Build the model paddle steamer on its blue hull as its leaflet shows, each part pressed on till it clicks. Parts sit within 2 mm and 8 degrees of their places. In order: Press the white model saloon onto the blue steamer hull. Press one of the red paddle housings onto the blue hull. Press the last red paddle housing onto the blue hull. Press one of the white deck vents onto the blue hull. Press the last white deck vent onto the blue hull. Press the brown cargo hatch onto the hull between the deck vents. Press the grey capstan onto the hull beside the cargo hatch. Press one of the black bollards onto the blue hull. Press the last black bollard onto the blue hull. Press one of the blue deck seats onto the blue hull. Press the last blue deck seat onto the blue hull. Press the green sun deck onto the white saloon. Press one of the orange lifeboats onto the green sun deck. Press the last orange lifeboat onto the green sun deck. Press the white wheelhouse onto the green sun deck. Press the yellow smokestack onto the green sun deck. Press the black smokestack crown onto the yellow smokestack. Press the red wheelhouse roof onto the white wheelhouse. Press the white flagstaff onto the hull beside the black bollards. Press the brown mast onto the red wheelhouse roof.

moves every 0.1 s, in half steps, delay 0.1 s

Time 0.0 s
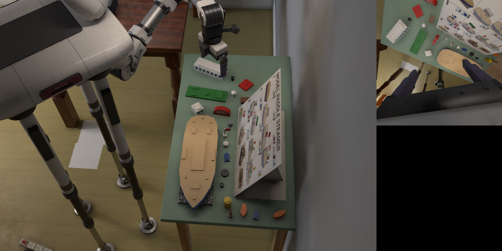C555 R501799527500600500555500416110e467772604

hold
B499501497
B498502488
B496504476
B494506463
B491508452
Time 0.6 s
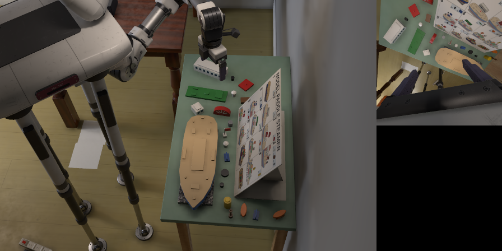C555 R500799521500600500551500414110e469772601

B489509442
B488511434
B488512428
B487513424
B487514422
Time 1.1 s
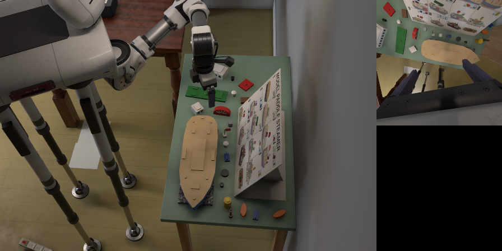C555 R492799492500600500530500405110e480772578

B487514422
B487513424
B487512428
B488511434
B490510442
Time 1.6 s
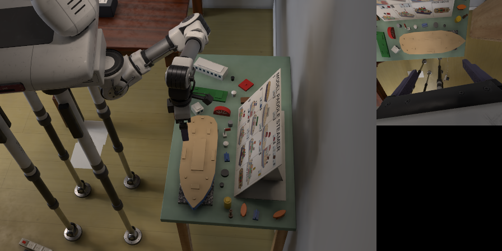C555 R474799460501600500504500400110e485772546

B492508452
B494506463
B496504475
B498502488
hold
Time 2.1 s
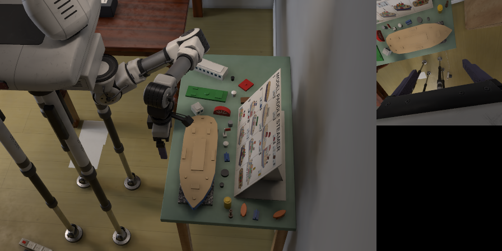C555 R461799446501600500490500401110e484772527

hold
R503506512500494500460 B500500500
R505512526500486500460
R511520546500476500460
R514526561500468500500
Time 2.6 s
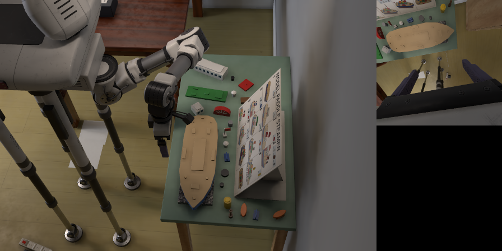C555 R462801449501600500496500400102e484772530

R518532572500464500471
R519532574500462500500e465504596
R519534577500460500500e447488603
R518534579500460500500e445496596
R518534579502460501500
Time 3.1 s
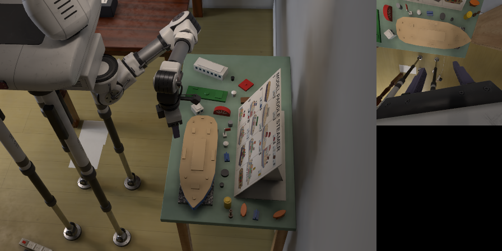C555 R466809468501600500529500404066e477774552

R520534576502460501500
R520534576500460500500
R518534576500460500500e442522574
R516534578500460500500e422498574
R519534577500460500500e415492569
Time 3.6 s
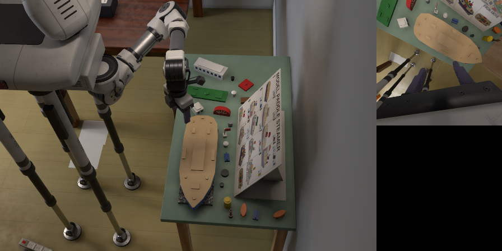C555 R471818488501600500561500421066e463780573

R519532577500460500500e420506562
R519534577500460500500e429520554
R519534577500460500500
R519534577501460498500
R519534577501462498500
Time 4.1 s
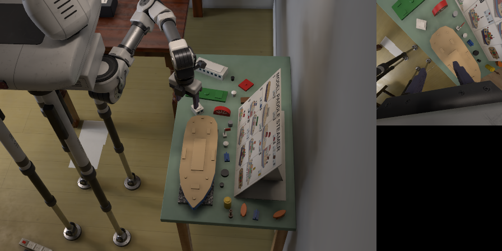C555 R476827508501600500585499448066e443782589

R519534577500462500500
R519534577500460500500
R519532577502460501500
R519532577502460501500
R519534577500460500500
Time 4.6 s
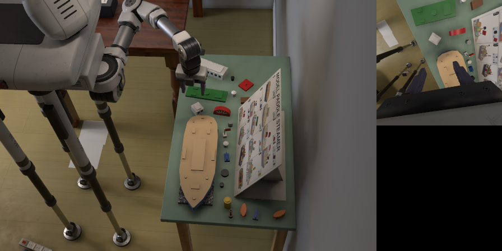C555 R481836528500600500598500481066e426789598

R519534577501460498500
R518534579501460498500
R519534577500460500500
R519534577500460500500
R519534577501460498500
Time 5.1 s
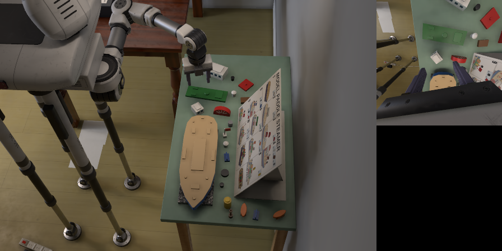C555 R486845549500600500599500517066e414794601

R518534579501460498500
R518534579500460500500
R519534577500460500500
R518534576500460500500
R519532577503460500500
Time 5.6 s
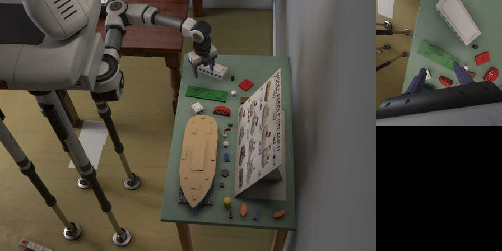C555 R490854569500600500586500551066e407798602

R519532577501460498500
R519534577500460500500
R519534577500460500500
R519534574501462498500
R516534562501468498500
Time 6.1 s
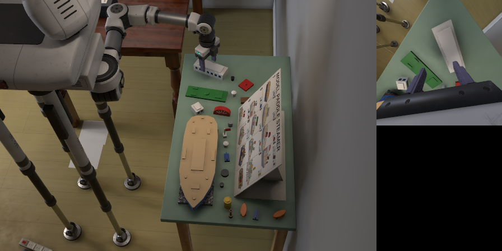C555 R495863589500600500562500578066e406802602

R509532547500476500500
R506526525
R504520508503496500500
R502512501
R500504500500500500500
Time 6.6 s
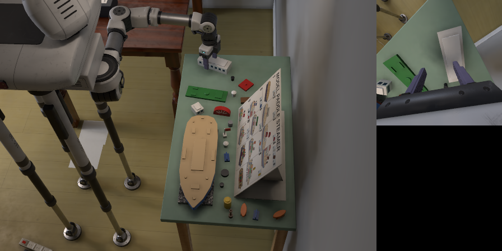C555 R497870597500600501550499586066e407805602

hold
hold
hold
R512496524500496500500
R524492548500492500500
R529492557500490500500
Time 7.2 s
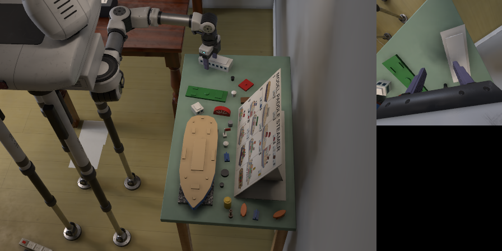C555 R498870599500600500550500587066e408806602

R526496552500492500500
R516506532
R506514512500498500500
Re503512500
R500504500
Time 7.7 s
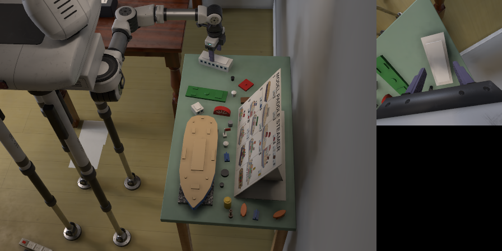C555 R503870609500600500545501589066e413806602

hold
hold
hold
R500508500
R499518502
R499530502
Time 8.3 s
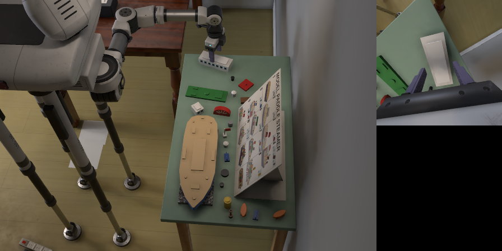C555 R503871609500600500544500590066e413807602

R499536502
R500538500
R500532500
R500522500
R500512500
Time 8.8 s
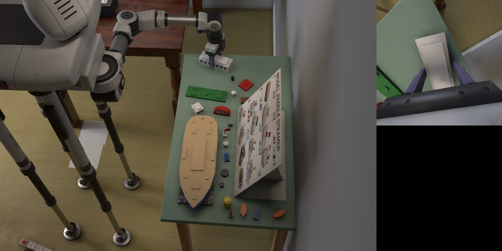C555 R503880609500600500544500590066e414811602

R500506500
hold
hold
R500500500500500500477
hold
hold
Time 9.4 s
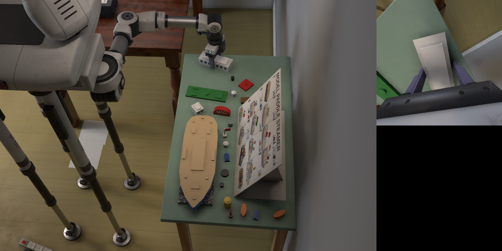C555 R503881609500600500545500590066e414812602

hold
hold
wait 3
R498476493
R498452483501504498500
R494430458503512500500
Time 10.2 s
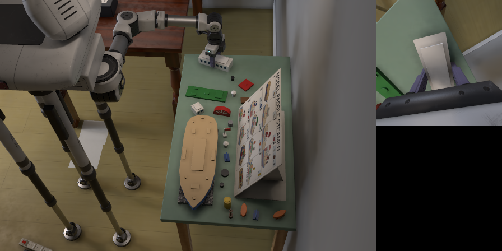C555 R502878608500600500545500589054e413811602

R489424432500518500500
R487424415499522502500
R486432409499524502500
R485456398499526502500e501480498
R483478390499528502500e508496499
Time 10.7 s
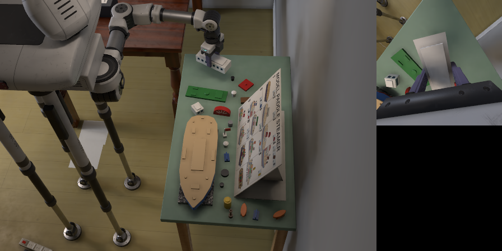C555 R500860589500600501560499580054e411801602

R483492384499530502500
R483494384500532500500
R483496384498530499500
R483494384497530500500
R483494384499530502500
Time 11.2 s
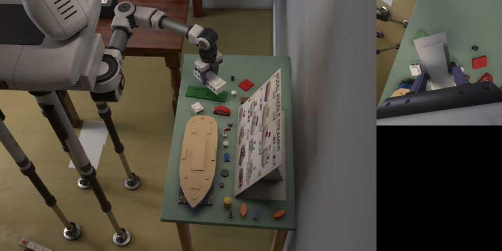C555 R495858560501600501579499561054e414800601

R483494384500530500500
R483496384500530500500
R483498384499530502500
R483498384499530502500e579502475
R484500385500530500500e584502468
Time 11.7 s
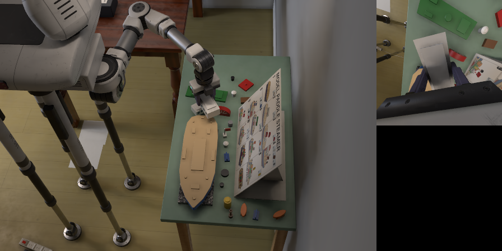C555 R491857529500600501593500538054e430798598

R483500387500530500500e591504459
R481500386500530500500e594496448
R483500384497530500500e596496437
R483502384500530500500e596498432
R484500385500530500500
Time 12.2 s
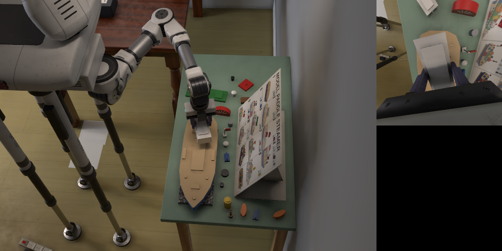C555 R487857500500600501599500512054e454797586

R483504390500530500500
R486510406497524500500
R489514432497518500500
R495516464498510499500
R498516486500504500500
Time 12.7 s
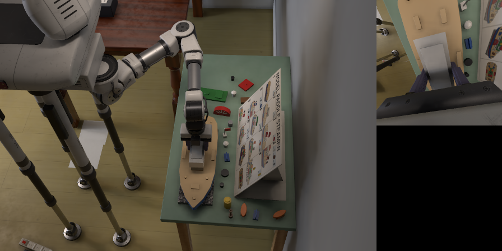C555 R483860476500600500600500490054e474798566

R498510499
hold
R502500501
hold
hold
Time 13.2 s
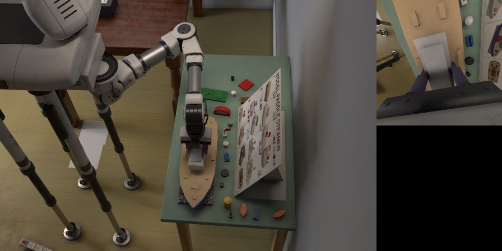C555 R483862475500600501599500489054e475799565

hold
R502508504
R505516506498500499500
R505516506
R500512503
R500510500
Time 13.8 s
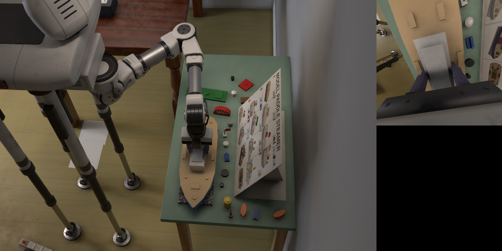C555 R484864476501600500599499489054e474800566

R500510500
R502508501
R502508501500500500500
hold
hold
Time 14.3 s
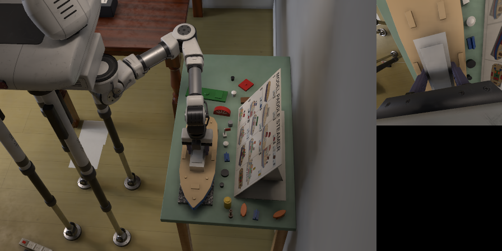C555 R484866476500600500599500489054e474801566

R502504501500500500514
R502500501500500500509
hold
hold
hold
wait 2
